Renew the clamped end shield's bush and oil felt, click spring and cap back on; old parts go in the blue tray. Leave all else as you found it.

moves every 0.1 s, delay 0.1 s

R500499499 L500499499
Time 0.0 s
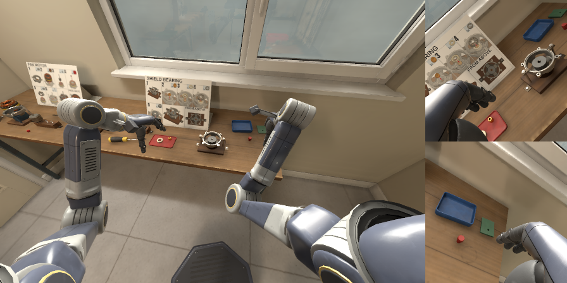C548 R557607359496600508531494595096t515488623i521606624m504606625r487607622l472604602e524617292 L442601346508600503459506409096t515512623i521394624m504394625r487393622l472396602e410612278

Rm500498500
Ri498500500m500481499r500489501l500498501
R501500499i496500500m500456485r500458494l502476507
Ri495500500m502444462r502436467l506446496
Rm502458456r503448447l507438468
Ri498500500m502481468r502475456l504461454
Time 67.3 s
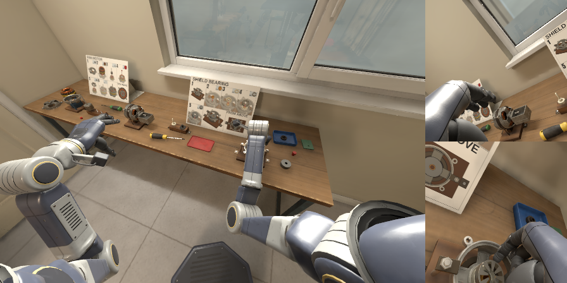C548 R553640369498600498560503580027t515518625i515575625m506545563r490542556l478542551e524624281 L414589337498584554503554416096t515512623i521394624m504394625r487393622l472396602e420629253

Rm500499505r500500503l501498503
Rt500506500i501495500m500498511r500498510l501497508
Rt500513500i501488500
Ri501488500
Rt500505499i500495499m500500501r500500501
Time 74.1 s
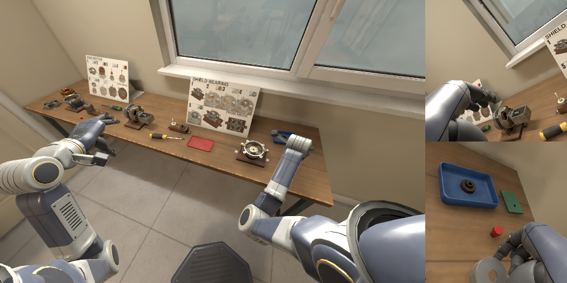C548 R593644354498600503577500563027t515517624i515574625m507544565r490541558l478541552e534628279 L414589337498584554503554416096t515512623i521394624m504394625r487393622l472396602e420629253

R469473510502494503500m500501499r500501499l500501499
R461485513502494502500
R457494515500494500500
R455498516499494499500r500502499
R455501516498493498500
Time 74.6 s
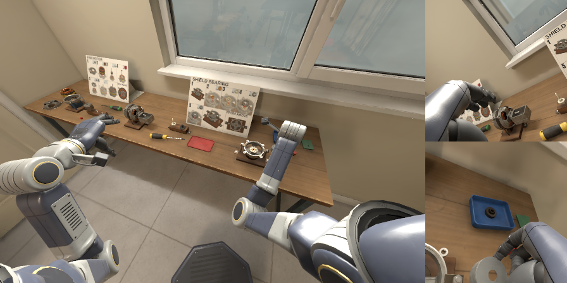C548 R575632361494600506569500572027t515517624i515574625m507545563r490542556l478542551e529625283 L414589337498584554503554416096t515512623i521394624m504394625r487393622l472396602e420629253

R456504515497493497500
R464508512497495497500
R478513508498496497500
R490513504499497498500
R497507500
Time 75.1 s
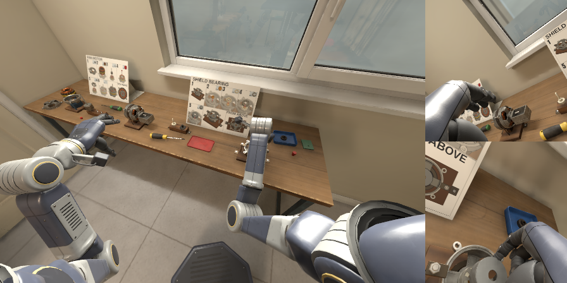C548 R554635368500600501561500579027t515517624i515574625m507545563r490544556l478542551e525624281 L414589337498584554503554416096t515512623i521394624m504394625r487393622l472396602e420629253

hold
R501499499
hold
hold
R501504499
R502509499
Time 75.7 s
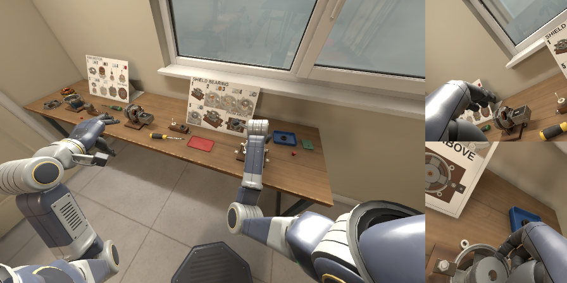C548 R553637369500600500560500580027t515517624i515574625m507545563r490544556l478542551e525624280 L414589337498584554503554416096t515512623i521394624m504394625r487393622l472396602e420629253

R502511500
R501511500
R500510499
R500508499
R500506499
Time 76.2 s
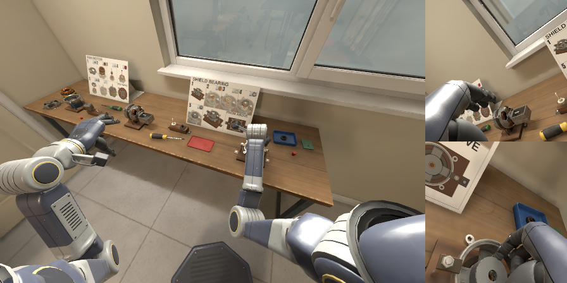C548 R554643369500600500560500580027t515517624i515574625m507545563r490544556l478542551e526626278 L414589337498584554503554416096t515512623i521394624m504394625r487393622l472396602e420629253

R500505499500500500500
R501507499
R501508499
R501508499
R501506499
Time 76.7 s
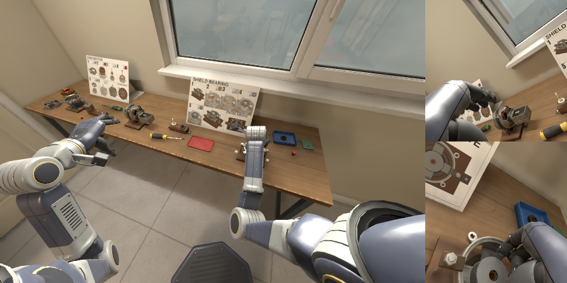C547 R554645369500600501560499580027t515517624i515574625m507545563r490544556l478542551e527627278 L414589337498584554503555416096t515512623i521394624m504394625r487393622l472396602e420629253

R501501499
R501497499
R500497499
hold
hold
